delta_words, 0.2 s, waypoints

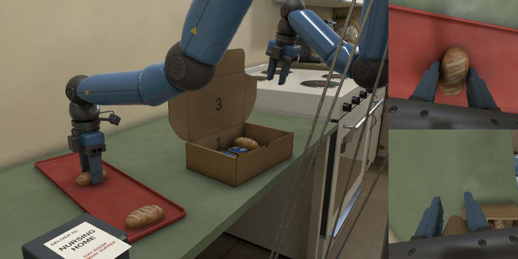R 275 180 1142, -13 97 21, 69 24 -68, 36. L -274 370 805, 0 100 0, 65 0 -76, 45. Base. Camera 1172, -1 30 95, 100 2 0

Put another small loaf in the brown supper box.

R right 0 L right 0 tipaway 0 close 2
